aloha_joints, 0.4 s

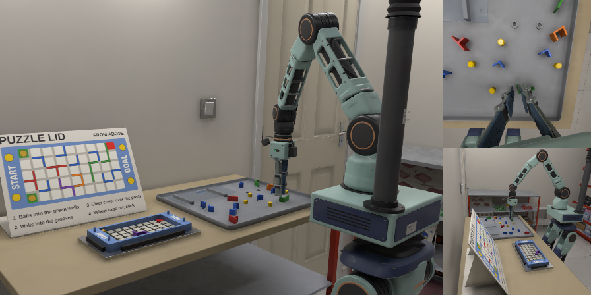R joints 5 33 -15 115 14 34 -46, 447 -139 51, 0 -1 -100, 28 -96 1, 18. Torso joints 423. Base. Camera -516 1041 459, 73 -67 -17, -67 -74 3
[0.092, 0.572, -0.266, 2.007, 0.236, 0.590, -0.797, 0.13, 0.423, 0.000, 0.000, 0.000]

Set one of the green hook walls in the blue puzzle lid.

[0.105, 0.602, -0.254, 2.003, 0.245, 0.563, -0.806, 0.13, 0.423, 0.000, 0.000, 0.000]
